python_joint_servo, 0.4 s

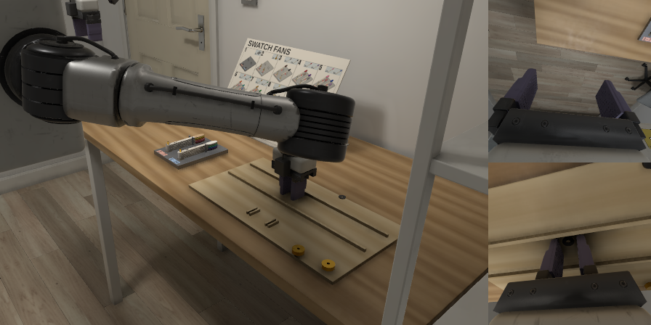R joints 80 47 -103 99 -101 71 -126, 513 -254 20, 0 0 -100, 2 -100 0, 25. L joints 16 107 -5 126 110 -89 33, 332 443 304, 0 0 -100, 0 -100 0, 94. Torso joints 382. Base. Camera -146 -890 538, 56 70 -44, 78 -63 0
right.servo_j([1.396, 0.818, -1.802, 1.733, -1.755, 1.243, -2.203])
right.gripper.move(0.025)
left.servo_j([0.272, 1.870, -0.091, 2.195, 1.915, -1.554, 0.568])
left.gripper.move(0.094)
torso.move(0.382)
base.move(0.000, 0.000, 0.000)

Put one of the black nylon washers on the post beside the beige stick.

right.servo_j([1.395, 0.818, -1.805, 1.736, -1.765, 1.241, -2.196])
right.gripper.move(0.013)
left.servo_j([0.274, 1.870, -0.092, 2.196, 1.915, -1.554, 0.568])
